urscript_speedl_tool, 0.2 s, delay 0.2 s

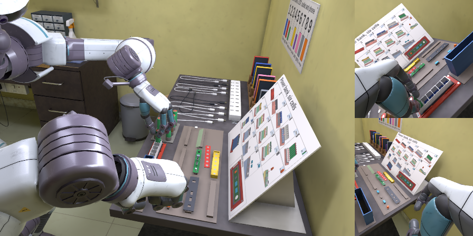R -33 409 369, -12 95 28, 93 1 36, 11, tips 24 36 133, 26 80 135, 9 54 92. L -50 501 775, 5 100 0, -92 4 39, 7, tips 22 -44 153, 31 -70 154, 6 -73 154. Base. Camera 578, 2 50 87, 100 -4 0

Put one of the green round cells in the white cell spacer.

speedl(in_tool([0.000, 0.000, 0.000, 0.00, 0.00, 0.00]), a=5) # right
rq_move(232) # right
set_thumb([0.000, 0.000, 0.000]) # right
set_index([0.000, 0.000, 0.000]) # right
set_middle([0.000, 0.000, 0.000]) # right
speedl(in_tool([0.000, 0.000, 0.000, 0.00, 0.00, 0.00]), a=5) # left
rq_move(232) # left
set_thumb([-0.007, 0.038, 0.008]) # left
set_index([0.002, -0.023, 0.006]) # left
set_middle([-0.002, -0.023, 0.005]) # left
set_base([0.000, 0.000, 0.00])
